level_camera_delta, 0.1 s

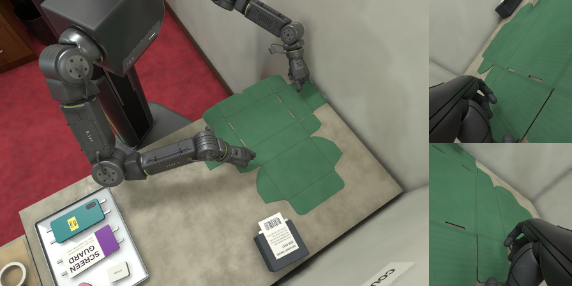R 114 926 338, 14 99 0, 99 -14 3, 31, tips 13 9 91, 13 69 91, 5 37 62, -9 33 55, -18 33 50. L 340 925 655, 15 98 -10, -26 14 96, 31, tips 13 -9 91, 13 -70 91, 5 -37 62, -8 -34 55, -18 -33 50. Base. Camera 950, 2 92 40, 100 -3 0

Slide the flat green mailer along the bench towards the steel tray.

R500503500500500500501t500500500i500500500m499500500r500500501l500500500 L500503500500500500501t500500500i500500500m500500500r500500500l500500500
